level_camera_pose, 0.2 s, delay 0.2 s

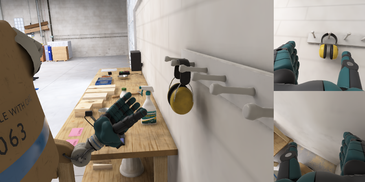R 89 550 138, 70 50 51, 52 12 -84, 156, tips 0 -96 181, 43 93 184, 14 93 184, -14 93 184, -43 93 184. L -13 283 820, 79 -57 21, 17 -13 -98, 156, tips 0 97 180, 43 -93 183, 14 -93 183, -14 -93 183, -43 -93 183. Camera 1519, -1 25 97, 100 4 0
R522637284570550551552512416156t500500500i500500500m500500500r500500500l500500500 L497571455579443521517487402156t500500500i500500500m500500500r500500500l500500500

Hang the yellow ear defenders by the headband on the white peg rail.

Lt500499500
